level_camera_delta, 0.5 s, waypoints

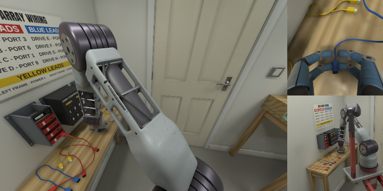R -322 580 524, -24 83 50, 97 15 21, 10, tips 18 -13 131, 18 13 130, -18 15 132, -18 -14 131. Base. Camera 1414, 0 51 86, 100 0 0

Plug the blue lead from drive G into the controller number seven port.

R515497478497537489501t500499500i500500500m500494498r500507497 B500500500
